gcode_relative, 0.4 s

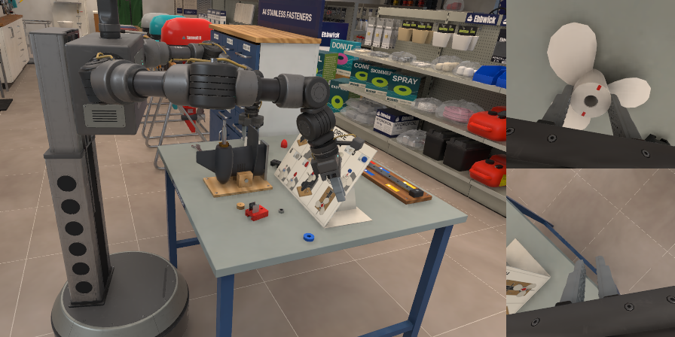R 687 -502 219, 40 -15 -91, -37 -93 0, 16. L 581 356 59, 0 0 -100, 85 -52 0, 50. Base. Camera 299 -1325 676, 16 90 -41, 99 -15 6

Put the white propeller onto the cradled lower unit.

T2 G91 G1 X-16.6 Y-40.0 Z35.2 A0.0 B0.1 C-13.1 S40.2
